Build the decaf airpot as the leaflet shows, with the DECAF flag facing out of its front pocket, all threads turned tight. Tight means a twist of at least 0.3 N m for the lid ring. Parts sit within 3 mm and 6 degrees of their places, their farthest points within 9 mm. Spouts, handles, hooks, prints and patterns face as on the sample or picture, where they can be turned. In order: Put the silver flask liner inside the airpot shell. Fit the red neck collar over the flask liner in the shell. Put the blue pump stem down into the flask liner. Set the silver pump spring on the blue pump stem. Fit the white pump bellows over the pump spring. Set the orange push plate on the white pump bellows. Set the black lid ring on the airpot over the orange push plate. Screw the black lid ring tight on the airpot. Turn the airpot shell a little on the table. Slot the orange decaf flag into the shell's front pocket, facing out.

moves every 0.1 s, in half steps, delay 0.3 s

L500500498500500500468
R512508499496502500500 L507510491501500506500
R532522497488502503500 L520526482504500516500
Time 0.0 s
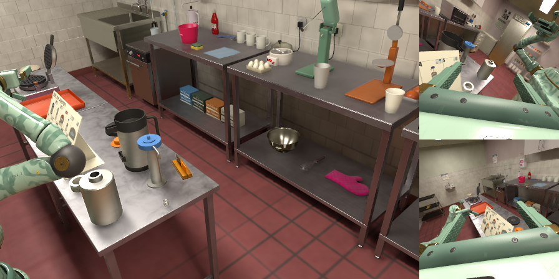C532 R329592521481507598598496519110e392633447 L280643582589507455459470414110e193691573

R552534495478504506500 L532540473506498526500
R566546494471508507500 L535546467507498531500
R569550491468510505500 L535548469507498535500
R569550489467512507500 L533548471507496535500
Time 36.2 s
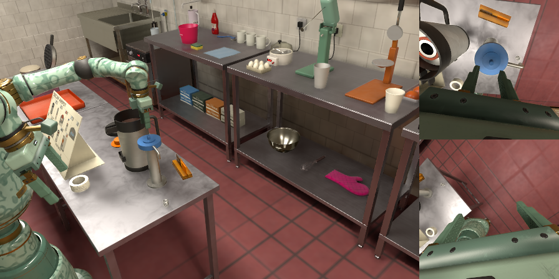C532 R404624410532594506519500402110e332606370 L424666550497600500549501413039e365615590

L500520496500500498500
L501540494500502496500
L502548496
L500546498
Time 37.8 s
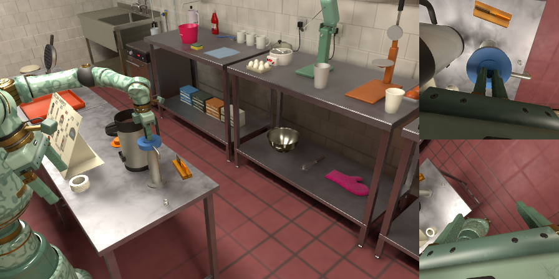C532 R404624410532594506519500402110e332606370 L425681549499600499548500412012e365623590

L498450500
L498422500
L498406500
L498396498
L498394498
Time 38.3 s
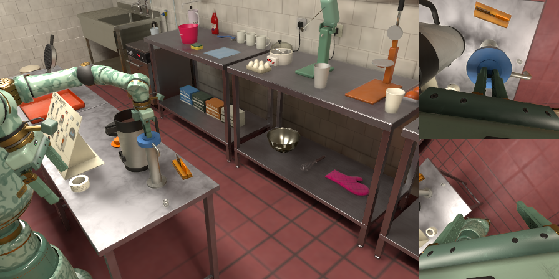C532 R404624410532594506519500402110e332606370 L425676549499600499548500412012e365620590

L498396500
L496396500
L496396500
L496400500500504500500
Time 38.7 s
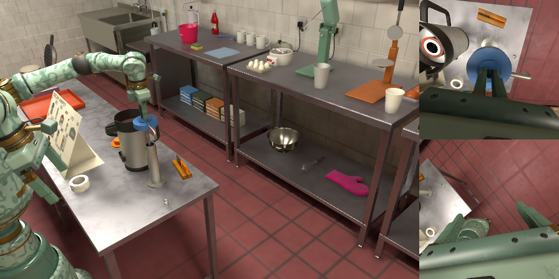C532 R404624410532594506519500402110e332606370 L425655549499600499548500412012e364608588

L489406509500524498500
L480410520500546498500
L469420533500558500500
L460432544500562500500
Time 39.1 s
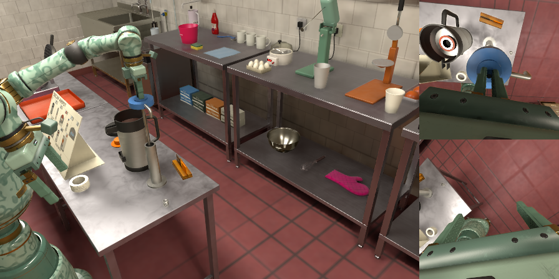C532 R404624410532594506519500402110e332606370 L424633549499600499547500412012e362595583

L457444552502562500500
L457454556502564500500
L457464558500564500500
L458472562500564500500
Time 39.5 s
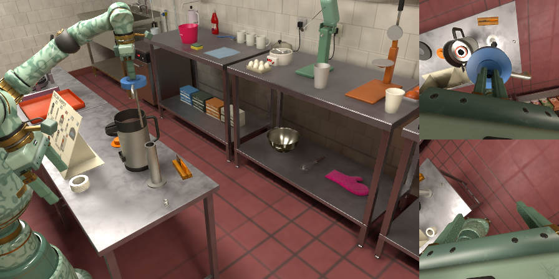C532 R404624410532594507519500402110e332606370 L419615556500600499508499400012e356584584

L456482568502564500500
L457494570502564500500
L458512570500562500500
L462528566500558500500
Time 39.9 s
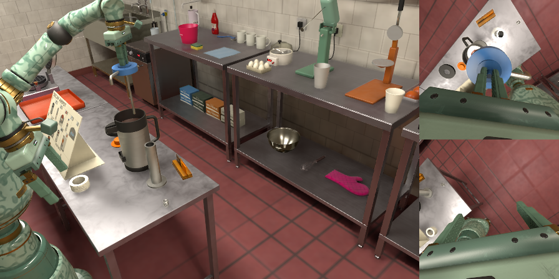C532 R404624410532594507519500402110e332606370 L410607569500600499461499408012e346578593

L473546549502550502500
L484560526502538502500
L493566509500520500500
L498564502500506500500
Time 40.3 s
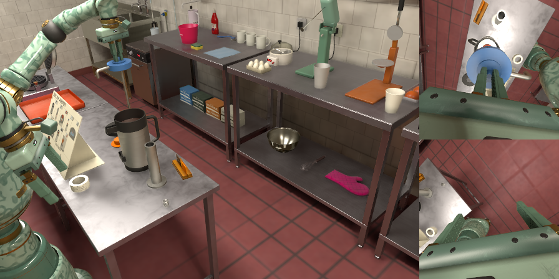C532 R404624410532594507519500402110e332606370 L401609584501600499424500435012e336580605

L500554500
L498542500
L498522498
hold
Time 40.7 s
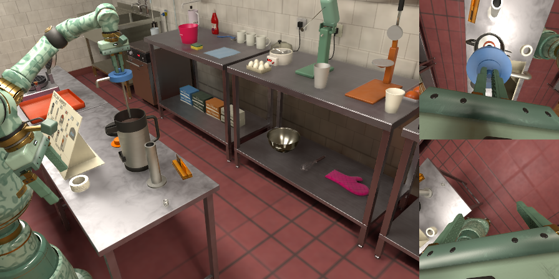C532 R404624410532594507519500402110e332606370 L399623588500600500413500450012e333588613

L498498498
L498498500
L500500500
L500514498500504500500
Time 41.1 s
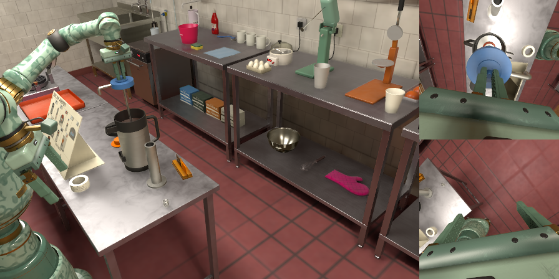C532 R404624410532594506519500402110e332606370 L399629588500600500413500450012e333592615

L500534498500506500500
L500554498
L500568500
L500576500
L500578500
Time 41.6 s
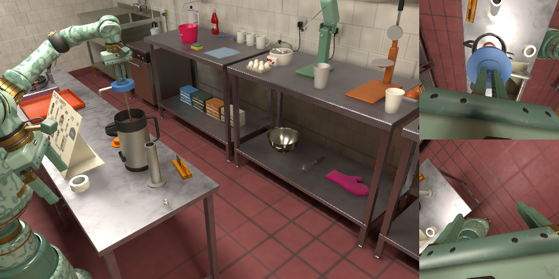C532 R404624410532594506519500402110e332606370 L399633587500600500412500452012e334594616

L498578500
L498574500
L498558500
L498538500
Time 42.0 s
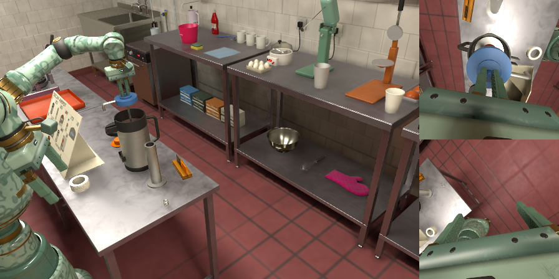C532 R404624410532594506519500402110e332606370 L399650587500600500412500452012e334602619

L500518498
hold
hold
L498496500
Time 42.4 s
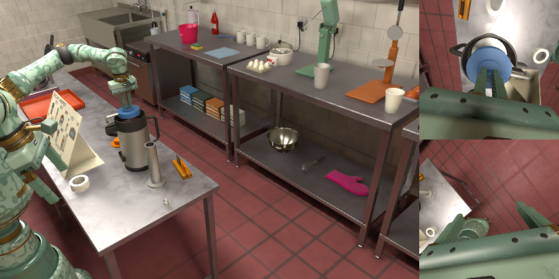C532 R404624410532594506519500402110e332606370 L399664587500600500412500452012e334608620

hold
L498498500
L498502502
L498510502
L498520500
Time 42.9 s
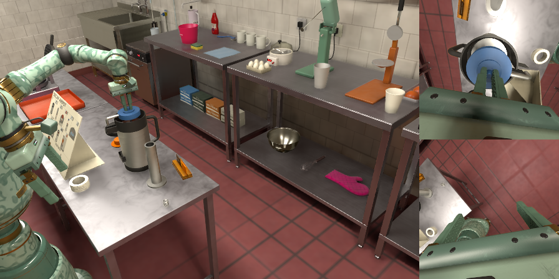C532 R404624410532594506519500402110e332606370 L399664587500600500412500452012e334608620

L498530500
L500538500
L500536500
L498532500
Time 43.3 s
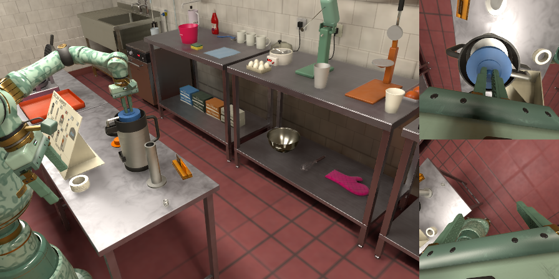C532 R404624410532594506519500402110e332606370 L399668587500600500412500452012e334609621

L498524500
L500516500
L498512498
L498508498
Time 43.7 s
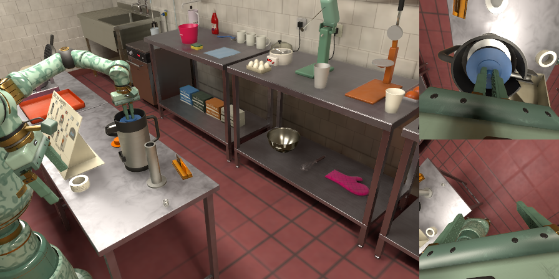C532 R404624410532594506519500402110e332606370 L399676588500600500412500452012e335612621

L498504500
hold
hold
L498502500500500500523
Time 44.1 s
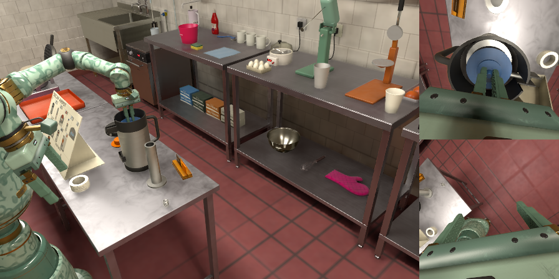C532 R404624410532594506519500402110e332606370 L399678587500600499412500452012e335613621

L498500500
hold
hold
L500498500
hold
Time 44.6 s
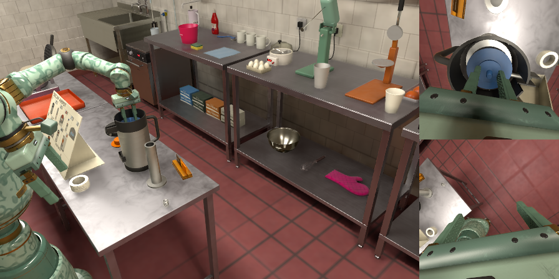C532 R404624410532594506519500402110e332606370 L399679587500600499412499452035e335613621

hold
L498478500
L498452500
L502432496500496498500
L507424487500492496507
L517438466497488494500
L527462445495486492500
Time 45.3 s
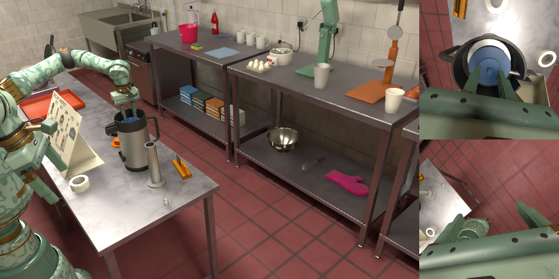C532 R404624410532594506519500402110e332606370 L399674587500600499412500452035e335612621

L537490426495484490500
L546512413495480488500
L548528409493476489500e552502459
L548536409491476487500e552510457
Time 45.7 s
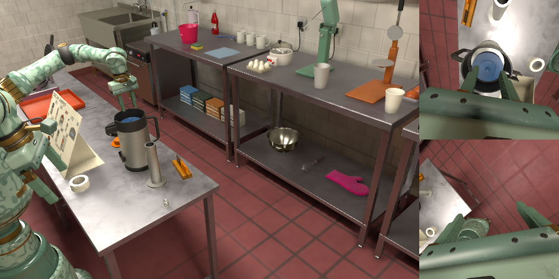C532 R404624410532594506519500402110e332606370 L403661580505600498417502445042e337607618

L546542409491476487500
L544548411489476487500
L542550414489474485500
L540554416489474485500
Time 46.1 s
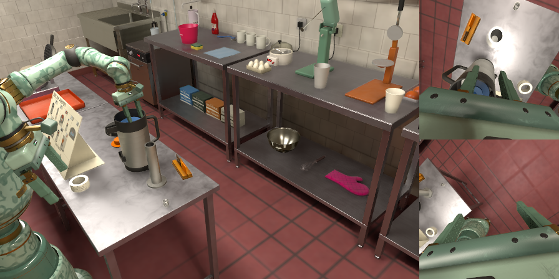C532 R404624410532594506519500402110e332606370 L413666561513599495428506431042e349608609

L540558418487476487500
L539564420487478487500
L537568424487480489500
L535572428489480489500
